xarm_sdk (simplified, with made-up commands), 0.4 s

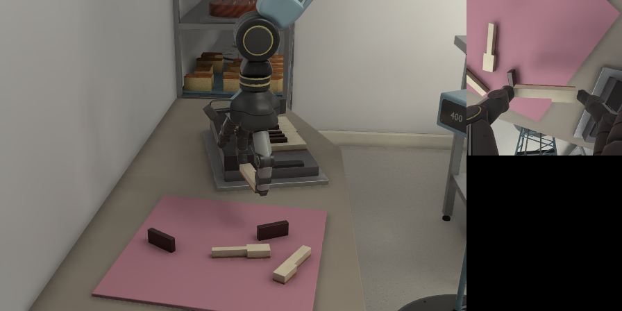R 657 -103 122, 1 -3 -100, -12 -99 2, 105, tips 0 -62 176, 30 126 155, 0 66 179, -30 126 156. Base. Camera 1117 880 610, -36 -85 -39, -92 39 0
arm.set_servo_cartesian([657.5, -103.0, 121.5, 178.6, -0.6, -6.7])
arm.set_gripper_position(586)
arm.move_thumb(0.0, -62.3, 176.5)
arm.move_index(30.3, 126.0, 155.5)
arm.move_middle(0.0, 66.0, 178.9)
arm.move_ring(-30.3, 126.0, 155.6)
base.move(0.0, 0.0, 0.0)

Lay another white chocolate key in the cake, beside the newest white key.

arm.set_servo_cartesian([572.9, -198.5, 121.3, 178.5, -0.1, -48.8])
arm.set_gripper_position(505)
arm.move_thumb(0.0, -55.5, 176.7)
arm.move_index(30.3, 126.1, 155.4)
arm.move_middle(0.0, 56.2, 179.7)
arm.move_ring(-30.3, 126.1, 155.5)
